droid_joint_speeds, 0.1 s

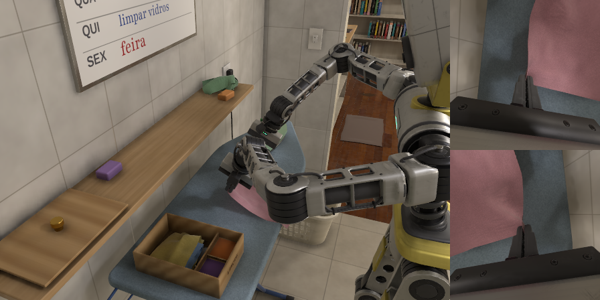R joints 102 42 -123 100 -106 41 -22, 535 -168 966, 42 19 -88, 91 -6 42, 2. L joints 81 26 -94 89 65 -60 -27, 548 39 966, 40 -23 -89, -91 6 -42, 2. Torso joints 484. Base. Camera 236 941 1653, 30 -81 -50, -94 -33 -2

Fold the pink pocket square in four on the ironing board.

[-0.04, -0.04, 0.03, -0.14, 0.06, -0.04, -0.09, 0.97, 0.00, -0.07, 0.02, -0.17, 0.06, 0.03, -0.11, 0.97, 0.000, 0.000, 0.000, 0.00]
